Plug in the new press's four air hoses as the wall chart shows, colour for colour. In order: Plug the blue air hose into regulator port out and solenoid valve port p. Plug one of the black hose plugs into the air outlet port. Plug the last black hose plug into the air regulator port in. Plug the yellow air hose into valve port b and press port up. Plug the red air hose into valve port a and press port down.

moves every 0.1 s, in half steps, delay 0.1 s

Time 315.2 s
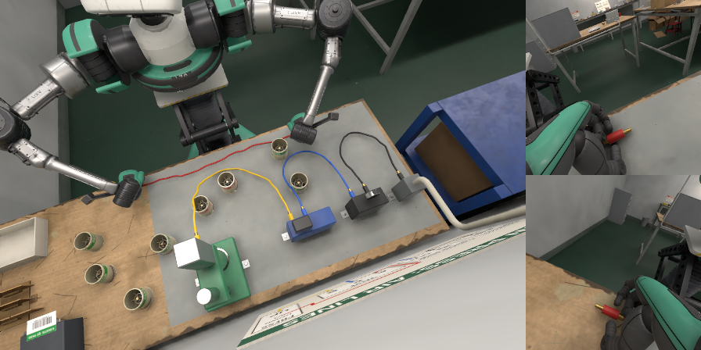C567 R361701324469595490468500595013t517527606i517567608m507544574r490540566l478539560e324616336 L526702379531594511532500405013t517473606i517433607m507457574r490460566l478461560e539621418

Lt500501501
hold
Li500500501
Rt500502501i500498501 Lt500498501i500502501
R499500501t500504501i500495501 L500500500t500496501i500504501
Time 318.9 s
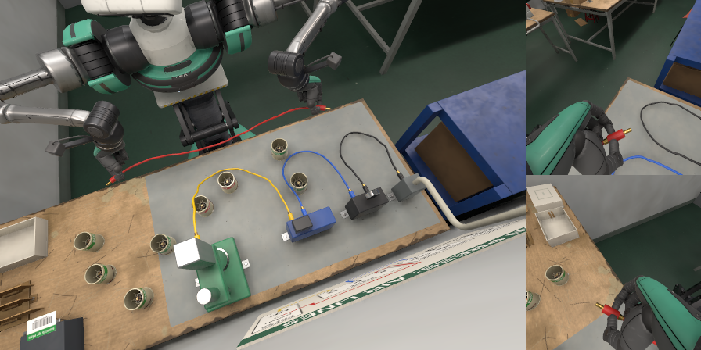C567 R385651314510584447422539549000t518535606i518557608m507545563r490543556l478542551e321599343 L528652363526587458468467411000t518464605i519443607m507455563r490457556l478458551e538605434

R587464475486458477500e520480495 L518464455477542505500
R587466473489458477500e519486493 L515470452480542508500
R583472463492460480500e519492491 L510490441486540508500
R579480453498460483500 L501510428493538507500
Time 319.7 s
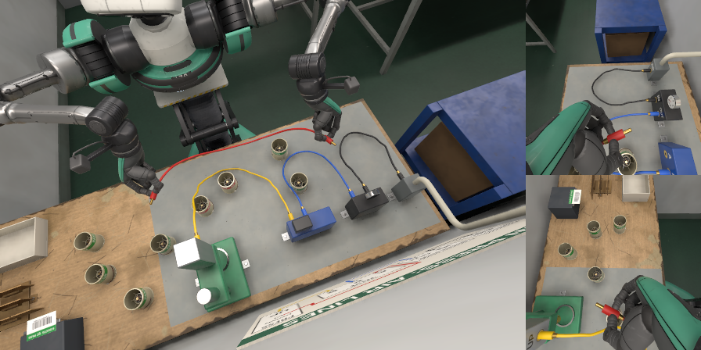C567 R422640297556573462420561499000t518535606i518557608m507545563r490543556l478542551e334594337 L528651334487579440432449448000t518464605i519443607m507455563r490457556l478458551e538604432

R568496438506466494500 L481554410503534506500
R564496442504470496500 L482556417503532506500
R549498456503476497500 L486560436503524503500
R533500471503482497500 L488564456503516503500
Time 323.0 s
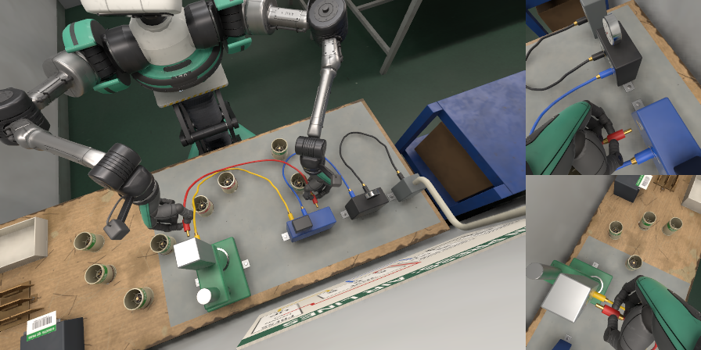C567 R443639279567574495427564475000t517535606i518557608m507545563r490543556l478542551e356597329 L522690307463581454421447471001t518464605i519443607m507455563r490457556l478458551e531611401

R503496489 L505502487
R503498489 L505498487
R505500487 L503500489
L503500492
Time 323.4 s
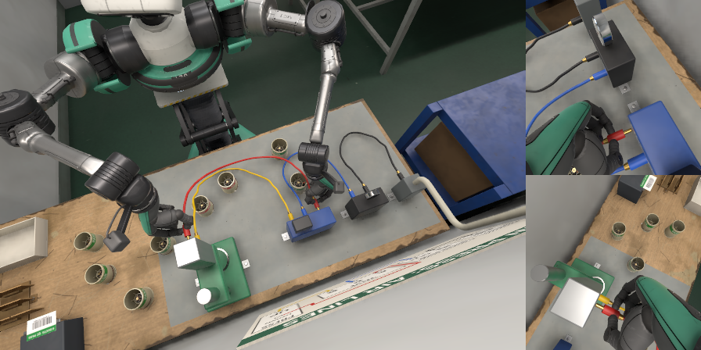C567 R443638276567574497428564475000t517535606i518557608m507545563r490543556l478542551e359598329 L523691304462581456421447470001t518464605i519443607m507455563r490457556l478458551e530612398

hold
hold
hold
hold
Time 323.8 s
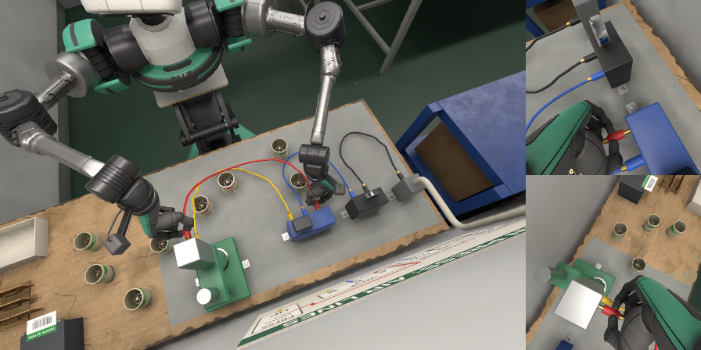C567 R444638275567574497428564475000t517536606i518557608m507545563r490543556l478542551e360598329 L523691303462581456421447470000t517464605i519443607m507455563r490457556l478458551e530612397

Rt503523485i506475479
L500500497
R503498492 L503500492
R506498486501500499500 L503500486501498499500
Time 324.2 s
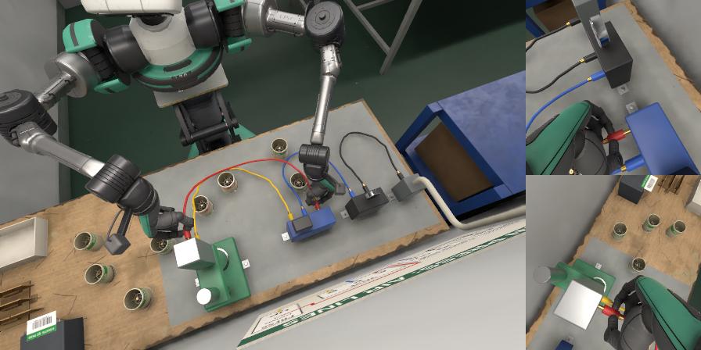C567 R444638275567574497428564475000t517535606i519557608m507545563r490543556l478542551e360598329 L523691303462581455421447470000t517464605i519443607m507455563r490457556l478458551e530612397

R508498482506502489500 L505500482506496489500
R509500478510504479500 L503500477509496480500t505477484i506524481
R508500476512504475500 L504500475509498475500
R508500476508502482500 L505500476506498480500
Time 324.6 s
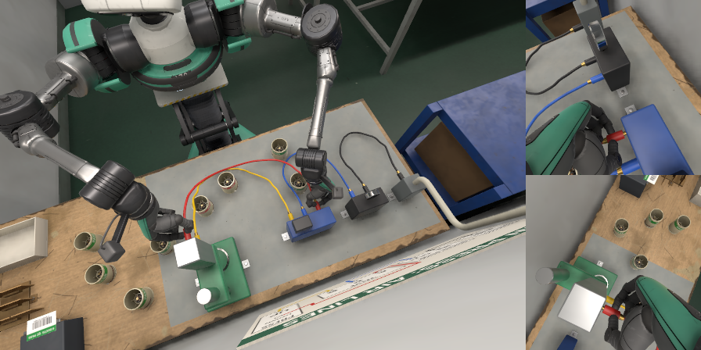C567 R444638273572569499432570479000t516536605i518557608m507545563r490543556l478542551e360600328 L524691302469585458418454466000t516464605i518442607m507455563r490457556l478458551e527612393

R511500476489498527500t505524484i506475481 L506502478491500528500
R513500476474498569500 L509504478475502570500
R516498479477500560500 L513502479477502560500
R513500479492500518500 L512500478492500518500
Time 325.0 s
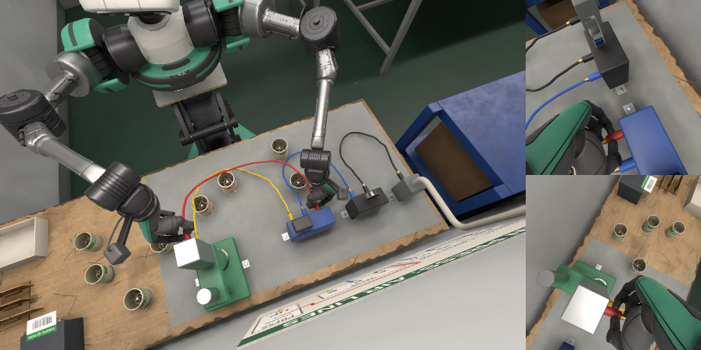C567 R444638272560580495422558476000t514536605i518557608m507545563r490543556l478542551e369598329 L524691301456577454427440468000t516464605i518442607m507455563r490457556l478458551e529615396

R503506480512500461500 L502500476512500461500e469470455
R501506480528500424500 L498500474525502424500
R503502480521498438500 L502498476519502438500
R506502480506498480500 L503500480505500482500
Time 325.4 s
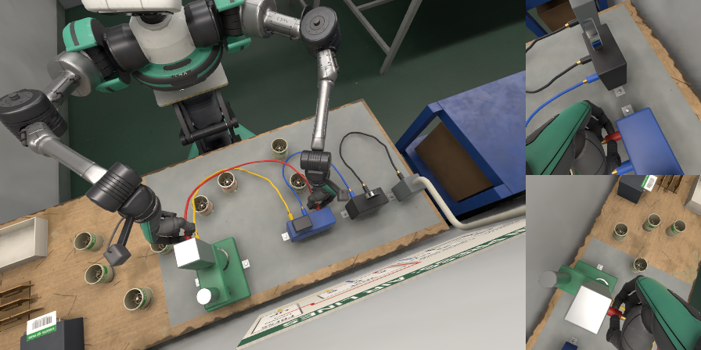C567 R445638271572569499432571480000t514537605i518558608m507545563r490543556l478542551e362601328 L525691300470586458418455465000t515464605i518442607m507455563r490457556l478458551e525612390

R510502482486500538500e562466510 L508502482488500539500
R512500481472500576500 L510502482475502576500
R512500481477500560500 L510500482477502560500
R509502480491500522500 L508498482490500521500
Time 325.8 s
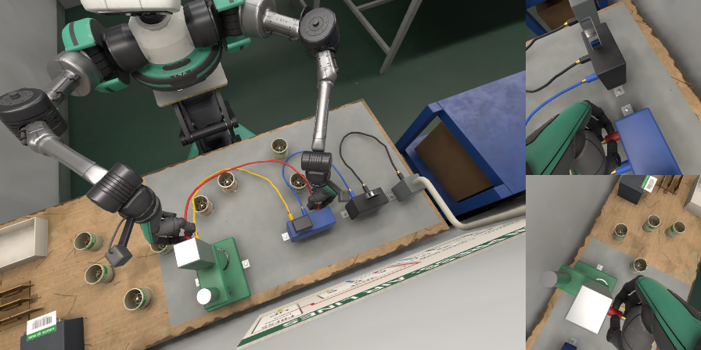C567 R445638271560580495422557476000t514537605i518558609m507545563r490543556l478542551e370597329 L524691300457577454427440468000t515464605i518442607m507455563r490457556l478458551e528615394

R502504479506498483500 L503498480506500483500
R502504479511500462500 L502498479511500462500
R503504483497510465500 L503498480498494466500
R503504486481518480500 L505500485481486480500
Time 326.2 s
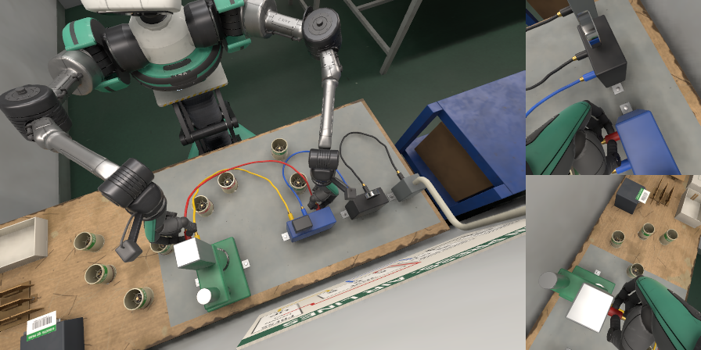C567 R445638271562578495423560477000t514537605i518559609m507545563r490543556l478542551e368598329 L524691300459579454425442467000t515463605i518442608m507455563r490457556l478458551e528615394

R505504490475522488500 L503500489475484488500
R503504492476522489500 L503500492478486491500
R503502492486512494500 L503498492486492497500t506476484i506526481
R503502489494504497500 L503498489494496500500
